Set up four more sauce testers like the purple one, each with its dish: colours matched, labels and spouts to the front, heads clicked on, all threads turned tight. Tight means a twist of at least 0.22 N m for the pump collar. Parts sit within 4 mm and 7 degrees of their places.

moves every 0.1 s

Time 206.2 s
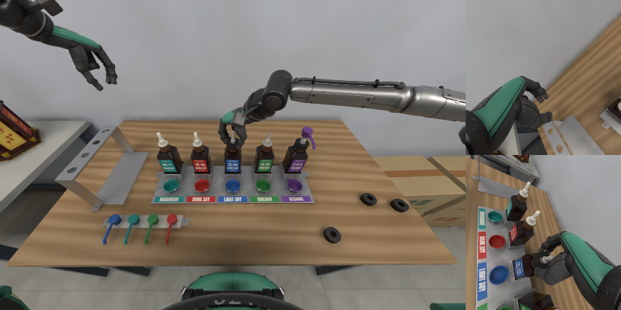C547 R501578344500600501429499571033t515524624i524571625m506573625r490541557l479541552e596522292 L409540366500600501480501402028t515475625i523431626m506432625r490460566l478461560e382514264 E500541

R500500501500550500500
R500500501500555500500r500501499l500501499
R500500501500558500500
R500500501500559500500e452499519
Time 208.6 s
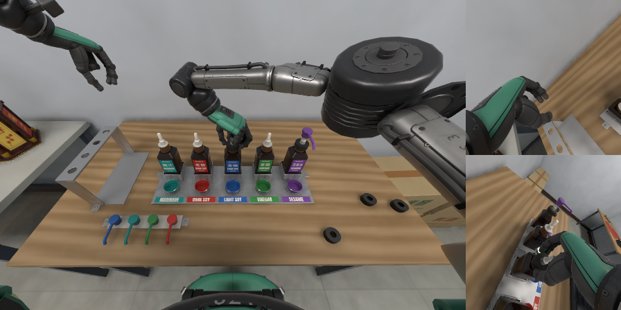C547 R501579344499600500600501495042t516519624i524575625m505576625r490542556l478542551e545518302 L409540366500600501480501402028t515475625i523431626m506432625r490460566l478461560e383514264 E500541

R500499499500453500500t499495500i500503500m501502500r500499506l501498505e525478499
R501499499500446500500m501500500r500499505l500498504
R501500499500443500500t500501500l501498506
R500500499500443500500r500500502
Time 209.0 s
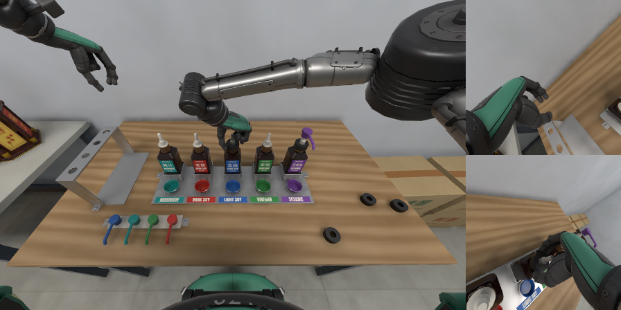C547 R501579345500600500576500565046t515516624i524577625m506577625r490540562l479539557e558510302 L409540366500600501480501402028t515475625i523431626m506432625r490460566l478461560e382514264 E500541

R500500499500443501500r500500502l501500504
R500500499500443501500r500500502l500500502e549495490
R501500499500443500500r500500502
R501500499500443500500r500500502e547502485
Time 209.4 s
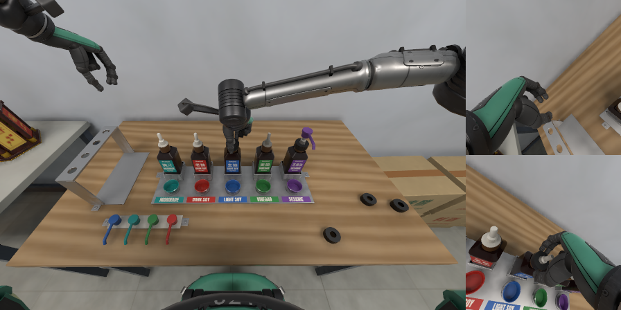C547 R501579344500600500505500600045t515517624i524577625m506577625r490540564l479539559e577508298 L409540366500600501480501402028t515475625i523431626m506432625r490460566l478461560e382514264 E500541

R501500500500443501500r500500502
R500500500500447501500e536508485
R501500500500452501500
R501499501500455501500
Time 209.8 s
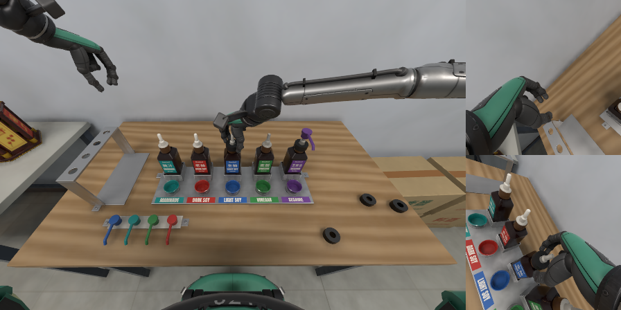C546 R501579344500600501437500577045t515517624i524577625m506577625r490540566l479539559e592511292 L409540366500600501480501402028t515475625i523431626m506432625r490460566l478461560e382514264 E500541

R500500501500457501500
R500500502500459501500
R500500501500458501500e500538506
R500500501500454500500e491545510
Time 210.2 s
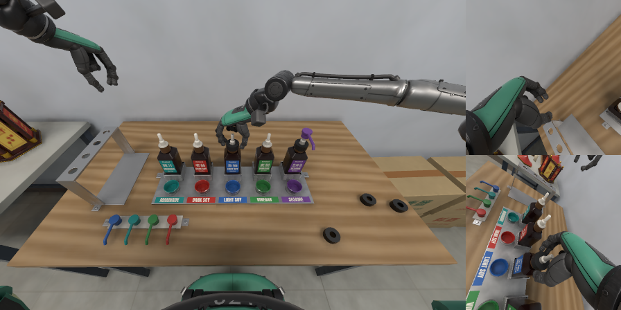C547 R501579344499600501404499528045t515517624i524577625m506577625r490540566l479539559e595520292 L409540366500600501480501402028t515475625i523431626m506432625r490460566l478461560e382514264 E500541

R501501500500450500500
R500500500500446500500
R500500500500443500500
R499500500500442500500e446504519
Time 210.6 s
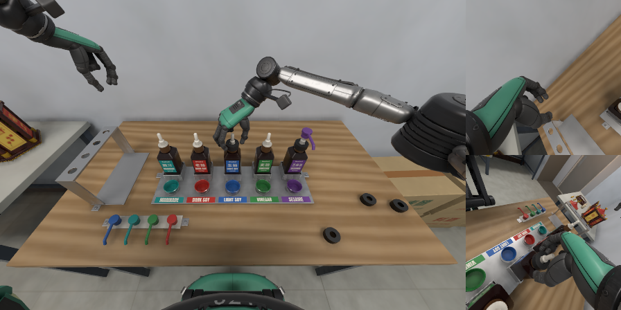C547 R501579344499600501411499454045t515517624i524577625m506577625r490540566l479539559e583532299 L409540366500600501480501402028t515475625i523431626m506432625r490460566l478461560e382514264 E500541

R499500500500444500500
R499499500501453499500e447492511
R500499500501464499500
R501499500501480499500
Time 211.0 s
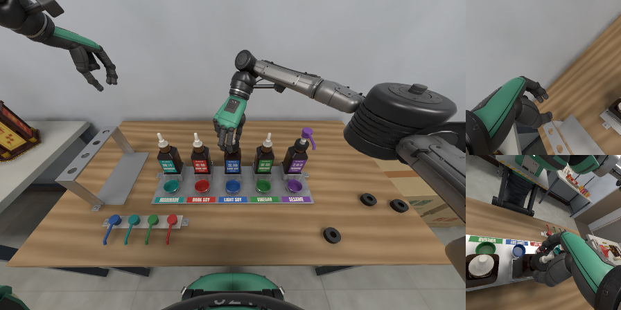C547 R501579344498600500453499412045t515517624i524577625m506577625r490540566l479539559e563531303 L409540366500600501480501402028t515475625i523431626m506432625r490460566l478461560e383514264 E500541

hold
hold
R501500501500500499500
R500499500
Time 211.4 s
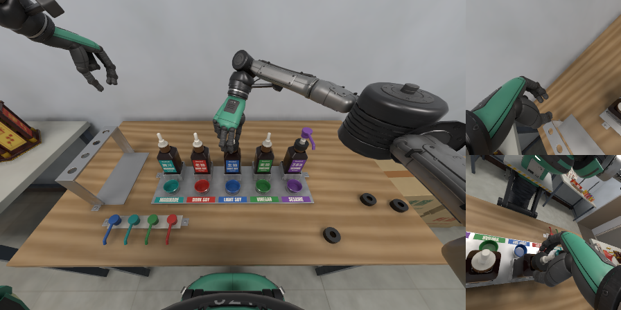C547 R501579344499600500455500411045t515517624i524577625m506577625r490540566l479539559e560530303 L409540366500600501480501402028t515475625i523431626m506432625r490460566l478461560e382514264 E500541

hold
Rt500503500i500497500m500497500
Rt500508500i500492500m500492500
R501500500501501500500t500502500i500497500m500498500
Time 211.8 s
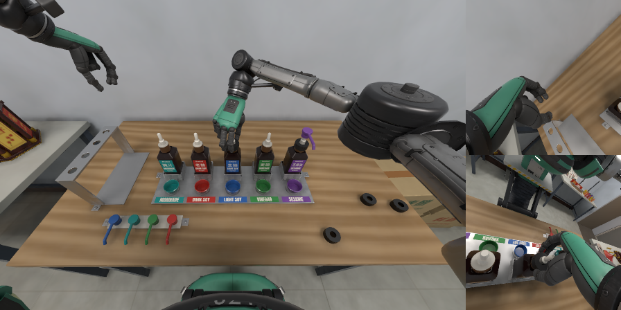C547 R501579344499600500455500411038t515520625i524572625m506573626r490540566l479539559e560530304 L409540366500600501480501402028t515475625i523431626m506432625r490460566l478461560e382514264 E500541

R500500500500502500500t501510498i499496499m500496499r500500499l500500499
R500500500500502500500t502524493i499491497m499490496r500500497l501500498
R500500500500502500500t504536487i498483495m499482493l501500497
R500500500500503500500t503529491i498487497m499486495r500500497
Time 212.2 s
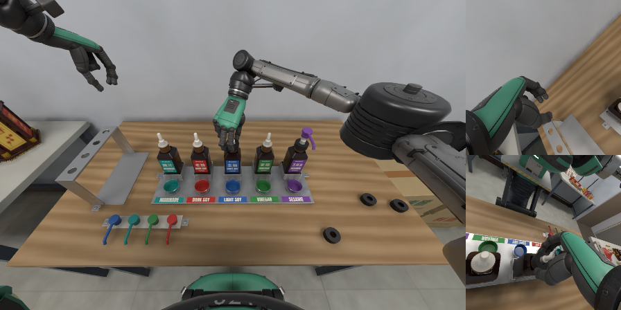C547 R501579344499600501452500412034t515523624i524571625m506573625r490540563l479539557e561530303 L409540366500600501480501402028t515475625i523431626m506432625r490460566l478461560e382514264 E500541

R500500499500512500500t502523493i498489498m500488496r500500497l501500497
R500500499500524500500r500500497e529500497
R501500500500539500500t502525492i499488497m500487496r500500497l500500498
R500500500500549500500r500500497l500500498e552498488
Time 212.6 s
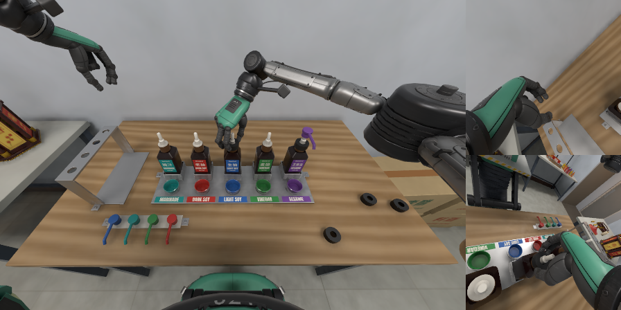C547 R501578344500600501422500438034t515523624i524571625m506573625r491540560l479539554e571530302 L409540366500600501480501402028t515475625i523431626m506432625r490460566l478461560e382514264 E500541

R501500500500554501500t502529490i498486496m500485495l500501498
R500500499500555501500t503533488i498484496m500483494r499501498l500501498e549490481
R500500499500553501500t503534487i498483495
R500500500500551500500t504534487l500501499
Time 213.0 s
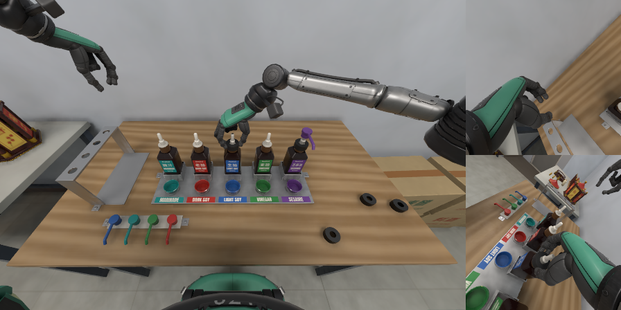C547 R501579344500600501400500508033t514524624i524571625m506573625r490541557l479540552e591527295 L409540366500600501480501402028t515475625i523431626m506432625r490460566l478461560e382514264 E500541

R500500500500547500500m500482493r500501499e520474487
R500500500500544500500
R500500500500542500500
R500500500500543500500r500502499l500501499
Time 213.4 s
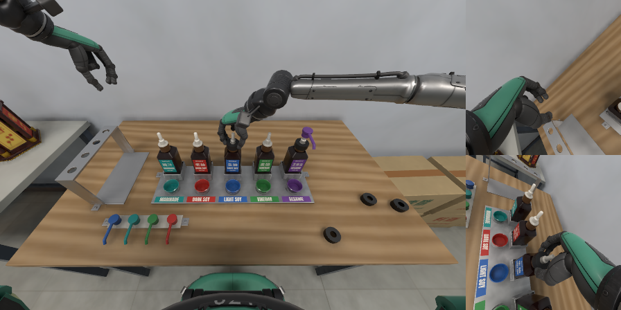C547 R501579344500600501423500564033t515524624i524571625m506573625r490541557l478541552e595517292 L409540366500600501480501402028t515475625i523431626m506432625r490460566l478461560e382514264 E500541

R500500501500544500500
R500500501500548500500
R500500501500552500500
R500500501500555500500
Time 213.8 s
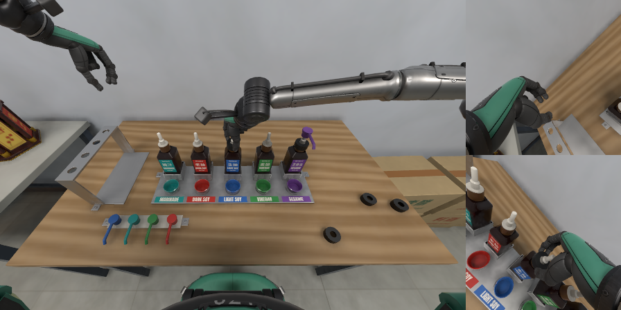C547 R501579344499600500481500598033t515524624i524571625m506573624r490543556l478542551e589512295 L409540366500600501480501402028t515475625i523431626m506432625r490460566l478461560e382514264 E500541

R500500501500556500500
R500500501500556500500e453498515
R500500500500556500500
R500500500499556499500
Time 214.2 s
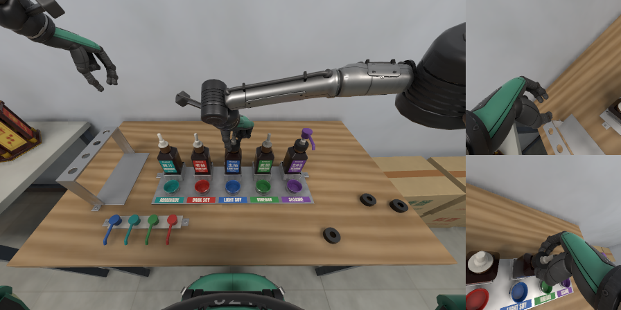C547 R501579344499600501556500583033t515524624i524571625m506573625r490543556l478542551e571513301 L409540366500600501480501402028t515475625i523431626m506432625r490460566l478461560e383514264 E500541

R500500500499556499500e452512508
R500500499499550499500e459505503
R501499499500540499500t504527491i497487497m500486495
R501499499500526500500i497488497e481498499
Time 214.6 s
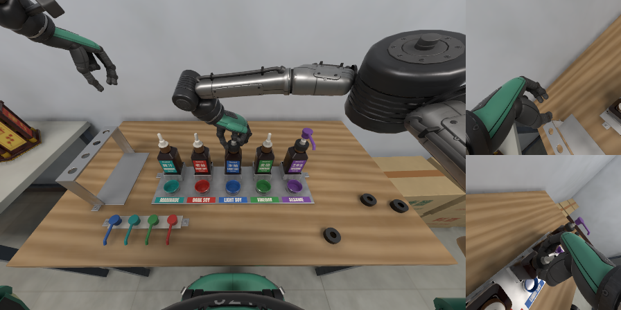C547 R501579344500600500593500537033t510524623i525570625m507574625r490543556l478542551e555516302 L409540366500600501480501402028t515475625i523431626m506432625r490460566l478461560e383514263 E500541

R501500499500513500500t510531489i497486496m499483494
Rt513534487i497484496m498480493
Rt515534487
hold
